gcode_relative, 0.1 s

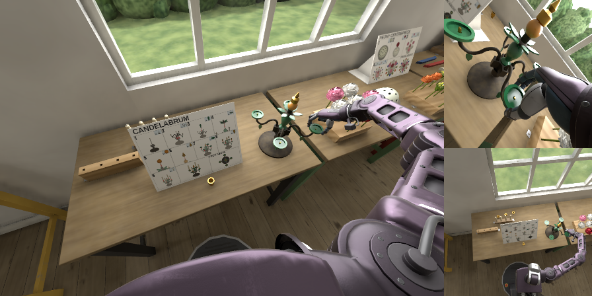R 495 -502 185, 1 1 -100, 88 47 1, 49, tips 13 9 105, 20 70 105, 5 71 105, -8 35 47, -18 35 43. Base. Camera 122 -18 697, 56 -11 -82, -19 -98 0

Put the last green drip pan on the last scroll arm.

G91 G1 X0.1 Y0.3 Z-2.3 A0.0 B0.0 C0.0 S33.9
